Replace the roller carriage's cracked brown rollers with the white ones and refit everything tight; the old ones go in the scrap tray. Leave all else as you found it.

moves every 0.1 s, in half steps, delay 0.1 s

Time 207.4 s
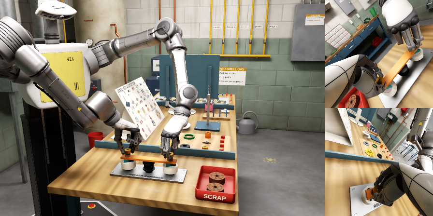C515 R460613509500600501587500550018t516532634i527566635m506567635r489546560e383505459 L501613499500600499556500583018t516466633i526431635m506433635r489453560e500501580

R497500503500608500500t499524492i497489496 L497498500501610501500t500477492i498513496e498596452
R499500504499614499500t499522492 L499498501503614500500t500477492e493614443
R499500504497614500500t499522493m500491496 L499498501503614500500t500476492e477618433
R499500504497614500500t499522493 L497498503503614500500t500477492
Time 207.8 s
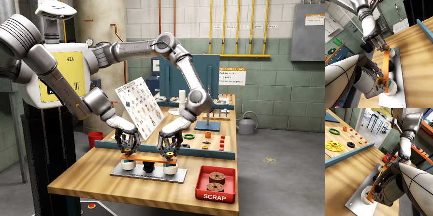C515 R460613509500600501597500475018t516532634i526566635m506567635r489546560e389503464 L501613499500600499598500519018t516466633i527431635m506433635r489453560e500517572

R499500504499614501500t499524492 L497500503503614500500t500477492
R497500503499612501500t499523493e571516568 L497500503501614499500t500479493e435580415
R497500506499584501500t499511497i499495498m500496498 L497500503501584499500t500490497i499506498m500504498
Rt500499500i500499500m500499500 Lt500501500i499500500m500499500
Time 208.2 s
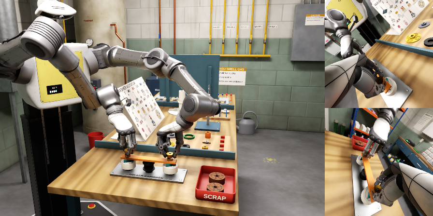C515 R460613509500600501550501413018t516532634i526566635m506567635r489546560e403504476 L501613499499600499582500442018t516466634i527431635m506432635r489453560e491533556

R499500504497480500500i500499500m500499500 L497500506503480497500i500499500
R500500503497428500500t500498500i499500500m500499500e464494460 L497500506501428499500i500499500m500499500
R499500504500396500500t500499500m500500499e440494438 L499500504500396500500t500499500i500499500
R499500504501386501500t500499500i500501500m500501500e429494432 L499498504500386500500t500500499i500498500m500499500
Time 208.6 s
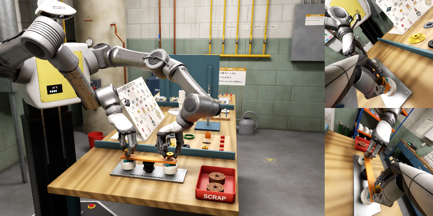C515 R460613509500600499569500427022t515530634i526568636m506569635r489546560e403504476 L501613499500600500593500463023t515469634i527430635m506430635r489453560e492534557

R496498501501384499500t499495500i500506500m500505500r500500501 L497496503497384500500t499504500i500495500m500495500r500501501
R494496500501384499500t499494500i500508500m500507500r500498505e428508439 L497494503497384500500t499505500m501495499r500502505e554456606
R496498499501386499500t500497500i500506500m501506500r500497507 L496494501497382500500i499497500r500503507
R496498499503386500500m501503500r500498507 L497494500496382501500t500502500m501499500r500503507
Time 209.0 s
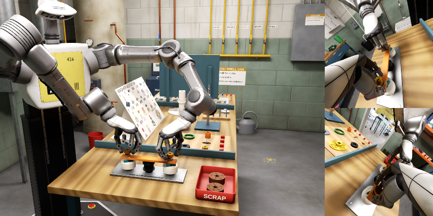C515 R460613509500600499600500501034t514525634i526574636m506575635r489545564e389503464 L501613500501600501590498543031t515472634i527425635m506424635r489455563e504526578

R497498497503384500500t500501500m501500500r500499505 L497494500496384501500t500502500r500501506
R497498497503384500500t500502500i500499500r500500504 L497494500496384501500t500501501m500499501r500500504
R497498497503386500500t501505500i500496500m500496500e528534509 L496494499497384500500t500497500i500504500m500502500
R499498496501386501500t501506500i500495500m499495500 L493494498497386500500t501496500i500505500m500506500r500500501
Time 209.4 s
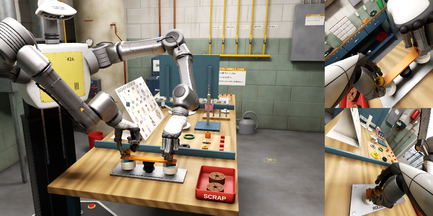C515 R459613509500600499567500575033t515526634i526575636m507576635r489543571e384506460 L501613500500600501529499596033t515474634i526425635m507424635r489457571e508514593

R496498496501414501500t501505500i500494500m499495500 L494494500497414500500t501495500i500505500m500505500
Rt500499500i500494500m500495500 L499496501499458499500i500505500m500505500
Rm500498500 Lt500497500i500505500m500505500
R500498500500502500500t501509498i499497499m500496499r500500499 L499496501499502499500t500501500i500501500m500501500
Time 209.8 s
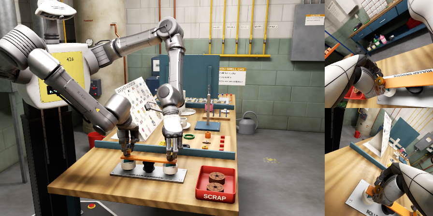C515 R459613509500600500525500597023t515530634i526568636m507570636r489543571e391510463 L501613499500600500481499598023t515469634i526430636m507430635r489457571e503500586

R500498500500530500500t502517496i499495498m500494497r500500497 L496498501499530499500t501491497i499505498m500504498r500500499
R499498501500574500500t501517495i499494497m500493497 L496498501500574500500t502481494i498510496m500508496r500500497
R497498503500604500500t501516495i499492497m500493497r500500497 L500498503500602500500t502476492i498513496m500511495
R497496503499612499500t501519494i498492497m499492497r500500497 L501496504500612500500t502477492i498510497r500500497e521590507
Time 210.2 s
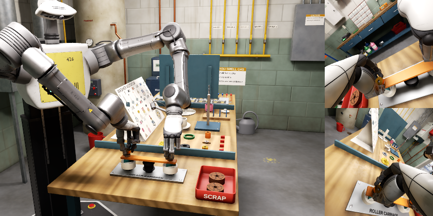C515 R459613509499600500556500583019t516533634i526567635m507569635r489543569e387509461 L501613499500600501515499599019t516467633i526432635m507431635r489457569e506506591

R497496503499612499500t502521493i498491497m499491496r500500497 L503496503500612500500t502478492r500500497
R499496501500612497500t502523492i498490497m500490496r500500497 L500498500500612503500t501479493i498512496r500500497
R499496501499614499500t502523492r500501497e531496523 L500498500501612501500t501480493r500500497
R500496503500614500500t502523492r500501497e553494541 L499498501500614500500t501480493r500499497
